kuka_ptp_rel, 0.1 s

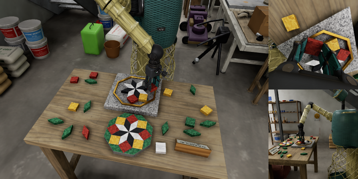R joints 129 27 37 118 112 49 35, 636 -117 99, -1 -1 -100, 52 -86 0, 49. Torso joints 635. Base. Camera 1458 -282 852, -72 5 -69, 6 100 1

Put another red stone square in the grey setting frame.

PTP_REL {A1 0.00, A2 0.39, A3 -0.20, A4 0.03, A5 -0.02, A6 -0.11, A7 -0.01}
GRIP(38.8)
